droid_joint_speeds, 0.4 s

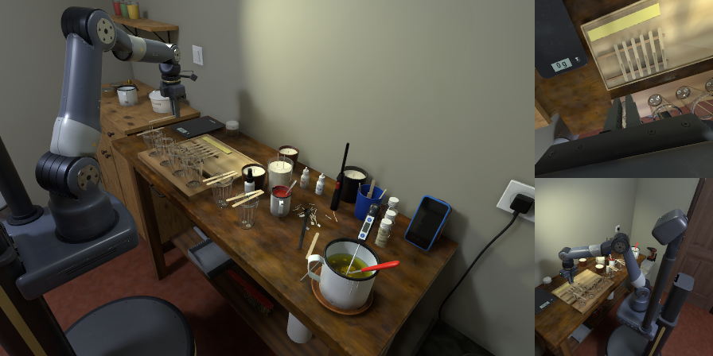R joints -28 34 70 0 76 30, 503 234 174, 1 0 -100, -4 -100 0, 9. Torso joints 532. Base. Camera -57 -816 618, 61 58 -54, 71 -70 4

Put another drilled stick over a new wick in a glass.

[-0.09, -0.23, 0.41, 0.00, -0.17, 0.11, 0.95, 0.000, 0.000, 0.000, 0.000]
